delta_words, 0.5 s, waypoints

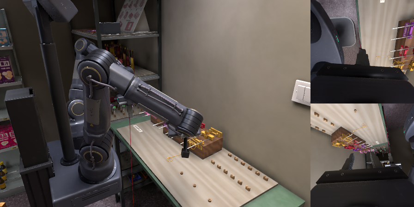R 92 440 764, -2 62 79, -100 1 -4, 50. L -140 487 1051, 6 100 3, 94 -7 35, 0. Base. Camera 1522, -1 37 93, 100 2 0

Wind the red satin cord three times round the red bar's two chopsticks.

R right 0 L right 0 open 1 B500500500
